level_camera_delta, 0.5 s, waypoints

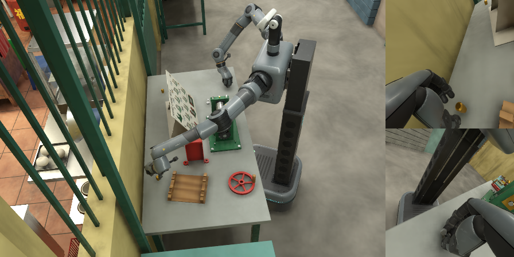R 106 1530 1834, -1 100 1, 45 1 -89, 9, tips 16 32 124, 24 58 125, 6 58 125, -13 41 65. L -330 1488 1070, -1 100 0, 72 1 -69, 34, tips 17 -21 123, 26 -72 125, 6 -72 125, -13 -40 66. Base. Camera 1547, -7 73 68, 100 9 0

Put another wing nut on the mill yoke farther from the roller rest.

R498461481500502500491t502516495i499490496m500494497r500500495 L500500500500500500501t500500500i500500500m500499500r500501500 B500500500
